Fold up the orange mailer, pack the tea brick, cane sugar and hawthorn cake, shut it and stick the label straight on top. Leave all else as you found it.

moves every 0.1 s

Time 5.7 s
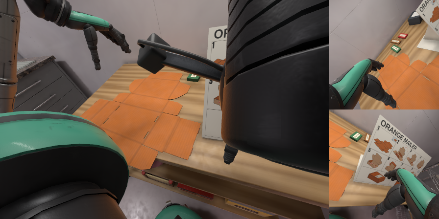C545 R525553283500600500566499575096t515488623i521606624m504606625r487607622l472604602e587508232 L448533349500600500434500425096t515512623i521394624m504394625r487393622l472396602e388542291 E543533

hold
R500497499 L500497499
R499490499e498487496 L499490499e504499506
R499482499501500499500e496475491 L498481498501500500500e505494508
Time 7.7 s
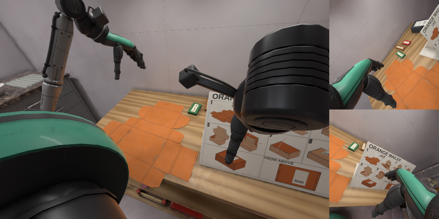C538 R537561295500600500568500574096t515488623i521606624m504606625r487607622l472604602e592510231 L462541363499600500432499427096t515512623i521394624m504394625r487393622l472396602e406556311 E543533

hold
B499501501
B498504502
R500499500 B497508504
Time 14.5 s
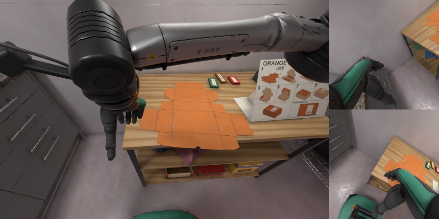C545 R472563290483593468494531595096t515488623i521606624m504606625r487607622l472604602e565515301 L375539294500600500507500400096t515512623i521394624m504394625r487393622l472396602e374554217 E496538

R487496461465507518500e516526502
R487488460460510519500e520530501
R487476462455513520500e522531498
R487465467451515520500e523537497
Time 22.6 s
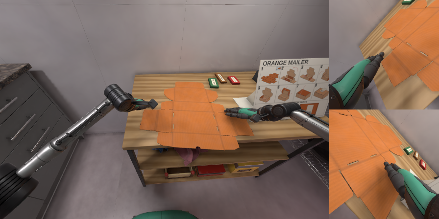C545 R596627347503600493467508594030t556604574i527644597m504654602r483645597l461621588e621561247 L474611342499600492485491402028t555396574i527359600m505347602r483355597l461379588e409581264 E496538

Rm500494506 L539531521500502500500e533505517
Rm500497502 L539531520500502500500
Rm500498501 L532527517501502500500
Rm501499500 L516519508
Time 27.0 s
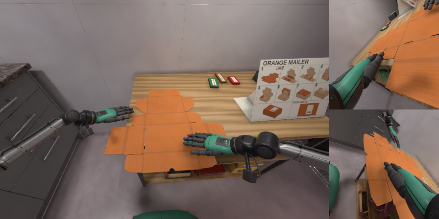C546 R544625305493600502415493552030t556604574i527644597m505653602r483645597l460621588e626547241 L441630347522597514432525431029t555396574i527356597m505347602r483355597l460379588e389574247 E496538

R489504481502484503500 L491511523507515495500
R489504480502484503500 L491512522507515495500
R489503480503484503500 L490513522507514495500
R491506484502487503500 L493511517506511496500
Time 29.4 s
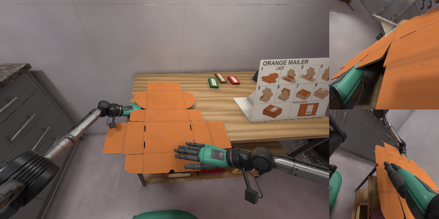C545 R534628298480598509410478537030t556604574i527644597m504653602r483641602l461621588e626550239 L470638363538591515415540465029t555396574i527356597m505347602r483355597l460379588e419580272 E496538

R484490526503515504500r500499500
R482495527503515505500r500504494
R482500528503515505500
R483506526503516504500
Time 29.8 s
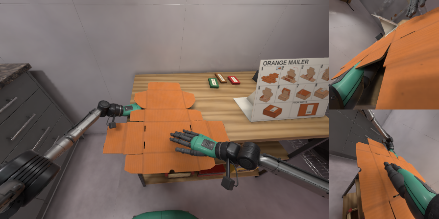C545 R526626309476596517422471555030t556604574i527644597m504653602r483641602l461621588e620566236 L470638363538591515415540465029t555396574i527356597m505347602r483355597l460379588e419580272 E496538

R482513522503516504500
R485518517503513503500
R492518508
R498517501
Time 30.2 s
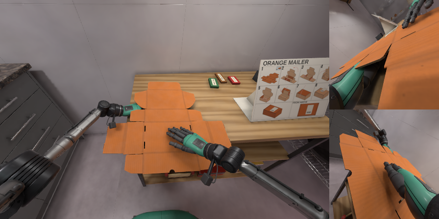C545 R521633315476594523432466565030t556604574i527644597m504653602r483643600l461621588e608583230 L471638363538591515415540465029t555396574i527356597m505347602r483355597l460379588e419580272 E496538

R501518499501500500500
R501520499r499502497 L501499500
R500521499
R500519498m500498503r499497503
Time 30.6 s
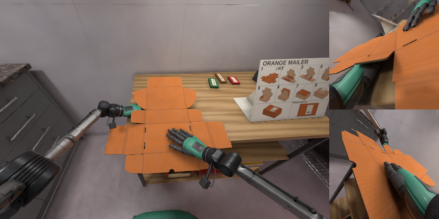C545 R520638316474593527433462564032t556604574i526645595m504656598r482647595l461623586e607585230 L471638363538591515415540465029t555396574i527356597m505347602r483355597l460379588e419580272 E496538

R501515498r499498501
Ri500498503r500496503l499500499
Ri501497504m500496505r499498501l499500498
Ri501497503r500495503
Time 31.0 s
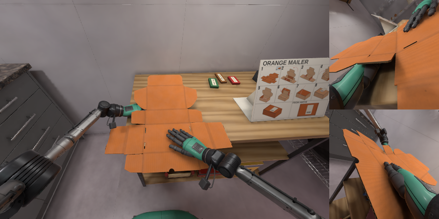C545 R520639316473592528433461563033t556604574i526646595m504656598r482647595l460623585e607585229 L471638363538591515415541465029t555396574i527357597m505347602r483355597l460379588e419580272 E496538

Ri501496504m501495506l500500498 L502493504500501500500
Rr500497501l500500498 L507483510500503500500
Ri501495505m501494507r500496502l500500498 L511475515500504500500
Ri501496505m502493508r500498502l500500498 L513472517500505500500
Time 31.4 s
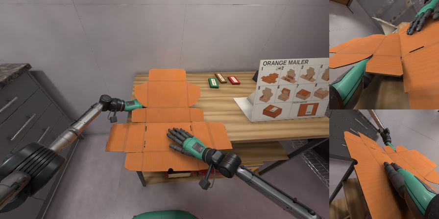C545 R521639317473592529434460563033t556604574i526646593m502658597r481647592l460624584e607585229 L474631367539591514414541470030t555396575i527356597m505347602r483355597l460379588e422577276 E496538

R501511496494499497500i502496505m503492510r500497504l500497501 L513471514499505501500t501500499
R500512495i502496505r501497505l500500497 L513469507499506501500
Rt499501500i500495506m501490511r500497505l500500498 L512471497499506501500
Ri500494507m501490511l500501496 L512474490500506500500t500499500e487496498
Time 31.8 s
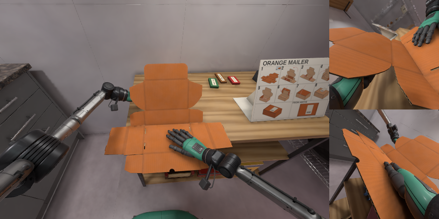C545 R520640316472592527433461564032t556604574i528645595m505656599r482646594l460624582e607585229 L479619368539591510412541477029t555396574i527356597m505347602r483355597l460379588e424571281 E496538

Rl500499502 L511479483500505500500e482501492
Rt500500501i499494507m501490510r500497504l500498503 L509484477500503500500t501500500
Rt501499500i499494507m501489510r500497504l500499503 L507489472500502500500
Ri499493507m501490510r500497504l500499503 L505493470t502501499
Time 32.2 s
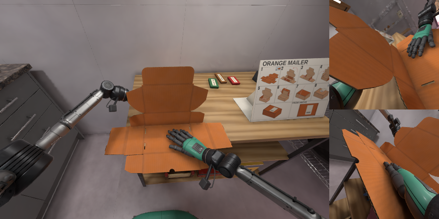C545 R520640316472592527433461563031t557603575i528644596m505654600r482646596l460622584e607585230 L483612358539591509411540481029t553395575i527356597m505347602r483355597l460379588e415574276 E496538

Rm501489511r500498503l500499502 L503495474500501500500t503501499
Rt498501500r500496504l500500501 L502498486t504501499
Rt500501500i499494507
Rt498501500i498493508m501489511r500496504l500501499 L500500501t504501500
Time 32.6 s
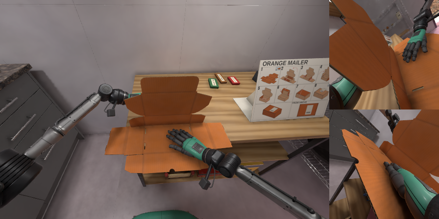C545 R520639316472592527433461563030t556604574i528644596m505654601r482645596l460623585e607585230 L483612353539592509410540481029t554395574i527356597m505347602r483355597l460379588e410576271 E496538

Rt501500500r500496505 Lt504501500
Rt499500500i498493507m501489512 L500501495501500500500
L501503484503500499500t504502500
L502506476505501499500
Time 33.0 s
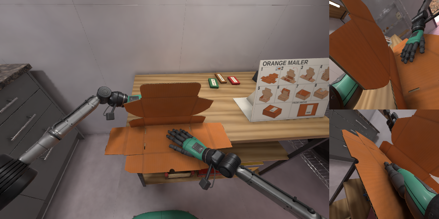C545 R520639316472592528433461563029t555604574i527643597m504654602r482645597l460623585e607584230 L484612349540591511411541482029t555395574i527356597m505347602r483355597l460379588e408577268 E496538

L503510474505501500500l500501500
Rt501500500m501490510 L502516478504501501500t504502501
Ri498494507 L501523483504501501500t505502501e491507484
L501527489505500500500l499496495e496508487
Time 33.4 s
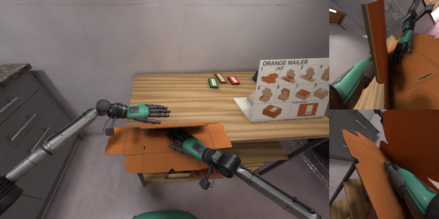C545 R520639316472592528433461563030t556604574i527643597m504654602r482645597l460623585e607584230 L484619341539590517410542485030t557396574i527356597m505347602r483355597l461382591e403580260 E496538

L500529496506500500500t503501501
Ri498494506m501489510r501497504 L500527502507501501500
Ri498495505 L500523504507501501500
L500518503505500502500t505504503
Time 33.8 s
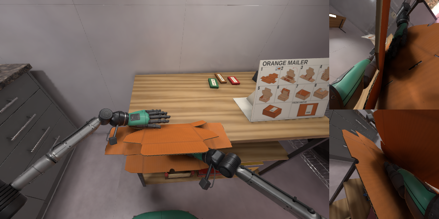C545 R520639316472592528433461563030t556604574i527643597m504654601r482645597l460623585e607585230 L484627342541588525411544488026t551392570i527356597m505347602r483355597l460379588e405584257 E496538

Rr501498503 L500513501t507505503
Rm501489511r501496504 Lt508505504
Rm501488511r501496505 Lt508508508
Rm501488512r501495506 Lt510509509
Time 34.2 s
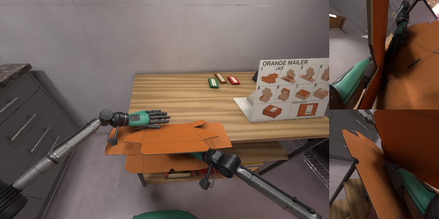C545 R520639316472592528433461563030t556604574i527643597m504653601r482645597l460623585e607585230 L484627342541588525411545488026t553392569i527356597m505347602r483355597l460379588e406585257 E496538

Rr501496504 Lt505508510
Rm501488512r501493507 Lt506508510
Ri499495506m501489511r501493507 Lt506508510
Ri499495505m501489511r501498502 Lt507509510
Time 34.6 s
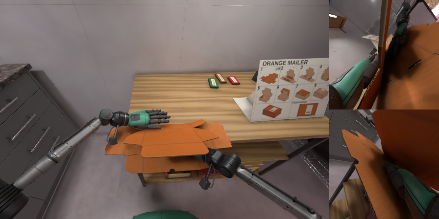C545 R520639317472592528433460563029t556604574i527642598m504652603r482643600l460623585e607585230 L485627342542588524412545488027t554394571i527356597m505347602r483355597l460379588e406585257 E496538

Lt506510511
Rm501490510r501499500 Lt508509510
Ri499496504m501490510r501498500 Lt508510511
Ri499497504m501490510r500498500 Lt507509508
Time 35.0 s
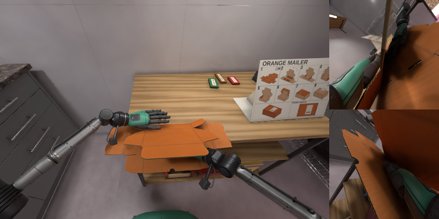C545 R520639317472592528433461563029t556604574i527643597m504653602r482645598l460623585e607585230 L485627342542588524412545489028t555395573i527356597m505347602r483355597l460379588e406585257 E496538

Rr500498500 Lt508509509
Rr500497501 Lt509508507
Ri499497504r500500499 Lt507508507
Ri499497503r500501499 Lt508509509
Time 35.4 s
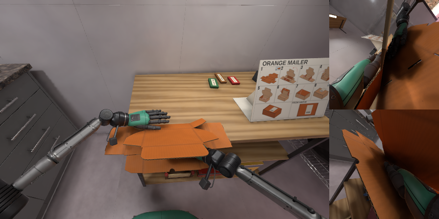C545 R520639316472592527433461563030t556604574i527644596m504654601r482645595l460623585e607585230 L485627342542588524412545488028t555395572i527356597m505347602r483355597l460379588e406585257 E496538

Ri499496504r500502498 Lt509510508
Ri499495505r500497504 Lt510509507l500501500
Ri499495505r500499503 Lt508508507
Ri499496504 Lt508508507
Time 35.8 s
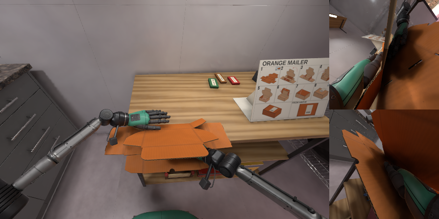C545 R520639316472592527433461563030t556604574i527643597m504654602r482645596l460623585e607584230 L485627342542588524412545488029t555396572i527356597m505347602r483355597l461382591e406585257 E496538

Ri499496503m502488511r500502499 Ll499496495
Ri499496503r500499501 Lt507508508
Ri499496502 Lt508509508
Ri499497502
